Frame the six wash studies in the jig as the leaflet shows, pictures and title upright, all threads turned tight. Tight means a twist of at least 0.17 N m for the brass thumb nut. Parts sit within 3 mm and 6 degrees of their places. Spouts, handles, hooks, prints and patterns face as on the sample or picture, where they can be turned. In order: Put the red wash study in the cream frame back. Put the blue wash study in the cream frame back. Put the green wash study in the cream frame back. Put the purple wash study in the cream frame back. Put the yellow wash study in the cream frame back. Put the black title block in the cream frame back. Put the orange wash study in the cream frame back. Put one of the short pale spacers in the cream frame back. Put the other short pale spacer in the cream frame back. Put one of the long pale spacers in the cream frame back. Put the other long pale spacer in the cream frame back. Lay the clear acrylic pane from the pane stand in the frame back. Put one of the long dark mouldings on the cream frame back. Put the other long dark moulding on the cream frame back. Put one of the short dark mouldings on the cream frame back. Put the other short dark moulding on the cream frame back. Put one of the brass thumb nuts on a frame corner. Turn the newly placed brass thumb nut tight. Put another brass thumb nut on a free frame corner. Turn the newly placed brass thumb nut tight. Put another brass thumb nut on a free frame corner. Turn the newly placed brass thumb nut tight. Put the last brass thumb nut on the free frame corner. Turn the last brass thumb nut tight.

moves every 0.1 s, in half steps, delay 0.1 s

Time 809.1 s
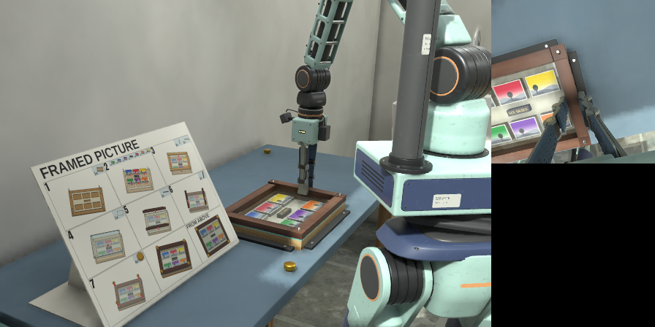C516 R545612588500600501549499587023e567462558

hold
R500500500500500500500
hold
hold
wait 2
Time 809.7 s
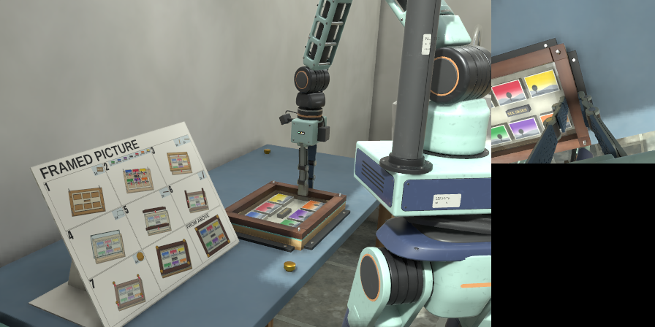C516 R545612588501600500549499587023e567463558

hold
R500500500502500500510
R502500500502498500509
hold
R502500500500500502500
hold
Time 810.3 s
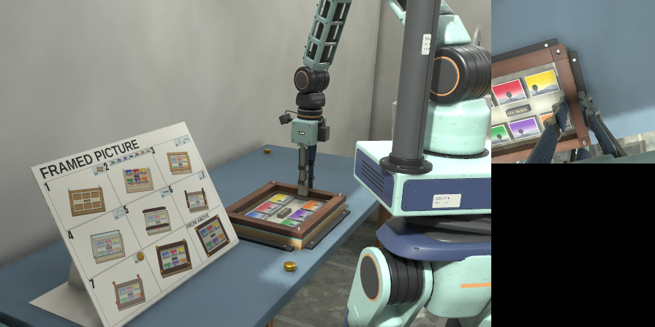C516 R545612588501600501548499588023e567462558

hold
hold
hold
hold
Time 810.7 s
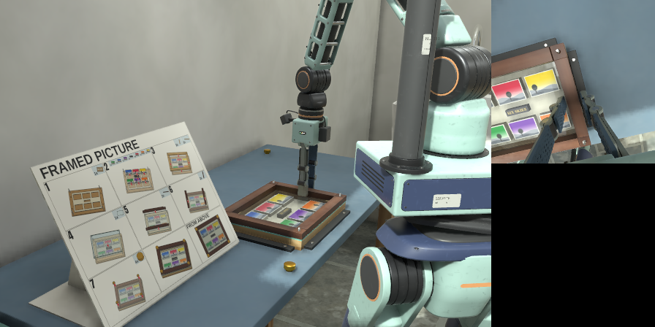C516 R546612588500600501548499588032e567462558

hold
R500488502
R501472504500498500500
R514456514500494500500
R528452530500490500507
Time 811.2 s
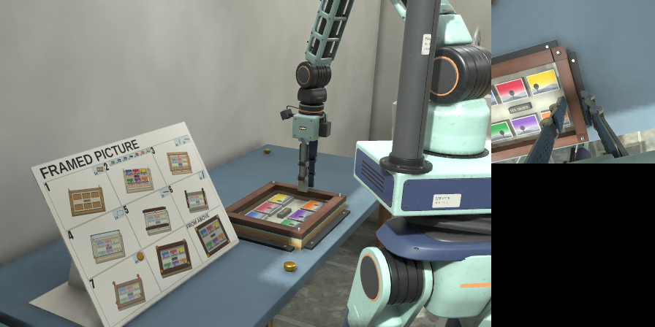C516 R547606590500600501546499589032e571459556

R549464554500486500500
R564484572500480500500
R574496586500476500500
R581500593500474500500
